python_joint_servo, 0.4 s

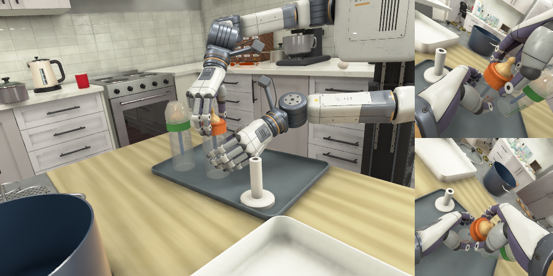R joints 83 33 -89 80 -116 54 -145, 690 -127 142, 1 0 -100, 94 33 0, 62, tips 15 8 124, 23 85 125, 7 86 125, -10 41 66, -21 39 59. L joints 46 4 -68 71 -19 -46 144, 689 -126 74, 50 -74 -44, -83 -56 -1, 56, tips 16 -12 124, 21 -82 125, 4 -84 125, -12 -81 122, -27 -79 109. Torso joints 696. Camera 1091 370 337, -57 -75 -33, -77 63 -10
right.servo_j([1.451, 0.580, -1.561, 1.398, -2.022, 0.940, -2.525])
right.gripper.move(0.062)
right.move_thumb(0.015, 0.008, 0.124)
right.move_index(0.023, 0.085, 0.125)
right.move_middle(0.007, 0.086, 0.125)
right.move_ring(-0.010, 0.041, 0.066)
right.move_little(-0.021, 0.039, 0.059)
left.servo_j([0.810, 0.072, -1.195, 1.233, -0.324, -0.795, 2.514])
left.gripper.move(0.056)
left.move_thumb(0.016, -0.012, 0.124)
left.move_index(0.021, -0.082, 0.125)
left.move_middle(0.004, -0.084, 0.125)
left.move_ring(-0.012, -0.081, 0.122)
left.move_little(-0.027, -0.079, 0.109)
torso.move(0.696)

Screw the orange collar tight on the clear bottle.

right.servo_j([1.450, 0.576, -1.564, 1.398, -2.043, 0.949, -2.475])
right.gripper.move(0.044)
right.move_thumb(0.015, 0.013, 0.124)
right.move_index(0.023, 0.081, 0.125)
right.move_middle(0.007, 0.082, 0.125)
right.move_ring(-0.010, 0.041, 0.065)
left.servo_j([0.810, 0.072, -1.195, 1.231, -0.324, -0.793, 2.515])
left.gripper.move(0.041)
left.move_thumb(0.016, -0.033, 0.121)
left.move_index(0.020, -0.070, 0.124)
left.move_middle(0.004, -0.077, 0.124)
left.move_ring(-0.012, -0.079, 0.122)
